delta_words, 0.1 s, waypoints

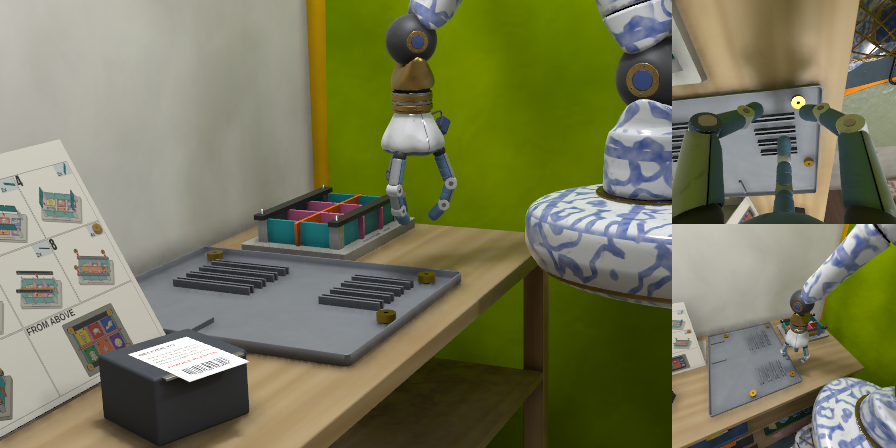R 101 377 1623, -1 100 0, 44 0 -90, 46, tips 0 -35 146, 25 14 147, -25 15 147. Base. Camera 1286, -1 24 97, 100 4 0

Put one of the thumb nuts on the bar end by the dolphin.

R right 12 down 31 near 19 ccw 6 tipright 1 close 8t500504500i496498499m504497499 B500499500
